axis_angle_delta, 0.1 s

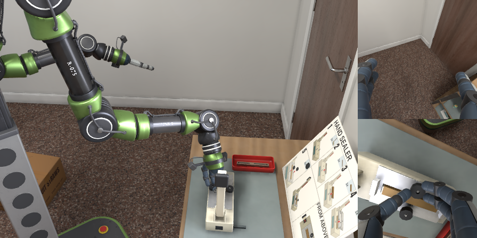R 441 -366 89, 1 1 -100, 20 98 1, 17, tips 0 -19 144, 12 16 146, -12 16 146. L 471 206 300, 78 26 -57, 31 -95 0, 126, tips 0 75 145, 12 -74 147, -12 -74 147. Base. Camera -88 -1039 1010, 41 69 -60, 84 -54 -3

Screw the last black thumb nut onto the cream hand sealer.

right position: 0.0 0.0 0.0; rotation: -0.01 0.02 -1.00 40.0; gripper: 0.3; thumb: 0.0 0.9 -0.3; index: 0.0 -0.4 -0.1; middle: 0.0 -0.6 -0.2
left position: 0.0 0.0 0.0; rotation: 0.17 -0.99 -0.02 0.1; index: 0.0 0.0 0.0
base: 0.0 0.0 0.0
